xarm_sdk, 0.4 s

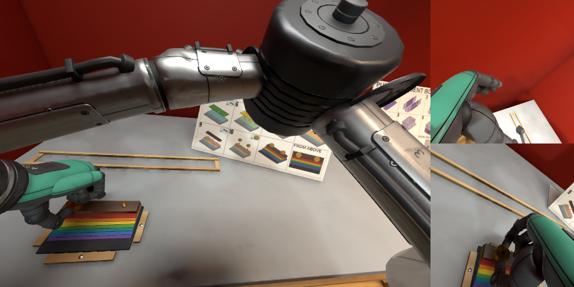R 469 124 26, 0 1 -100, 88 -48 0, 9, tips 17 30 106, 18 63 108, 6 45 63, -10 42 56, -22 42 51. L 238 329 386, 80 -48 -36, -48 -87 10, 96, tips 15 12 123, 21 -106 124, 4 -106 125, -13 -107 122, -28 -104 102. Base. Head -20 14. Camera 258 -32 306, 75 -33 -57, -32 -94 13
right.set_servo_cartesian([469.5, 124.5, 25.7, -179.9, -0.5, 61.2])
right.set_gripper_position(81)
right.move_thumb(17.0, 29.9, 106.3)
right.move_index(17.6, 63.3, 108.4)
right.move_middle(6.5, 44.8, 63.0)
right.move_ring(-9.8, 42.2, 56.0)
right.move_little(-22.0, 41.9, 50.7)
left.set_servo_cartesian([237.8, 328.6, 386.3, 164.1, -67.9, -14.2])
left.set_gripper_position(850)
left.move_thumb(15.1, 12.0, 123.1)
left.move_index(21.1, -105.7, 124.2)
left.move_middle(4.0, -106.2, 125.3)
left.move_ring(-12.6, -106.9, 121.5)
left.move_little(-28.1, -104.4, 102.2)
base.move(0.0, 0.0, 0.0)
head.move(-20.1, 14.3)

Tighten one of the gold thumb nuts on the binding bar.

right.set_servo_cartesian([467.0, 125.8, 25.6, -180.2, -0.1, 17.2])
right.move_thumb(17.1, 29.4, 106.8)
right.move_index(17.7, 63.7, 108.8)
right.move_middle(6.5, 44.9, 63.0)
right.move_ring(-9.9, 42.4, 55.9)
right.move_little(-21.6, 42.0, 50.6)
left.set_servo_cartesian([238.2, 328.8, 386.1, 164.0, -67.9, -14.2])
base.move(0.0, 0.1, 0.0)
head.move(-19.9, 14.3)
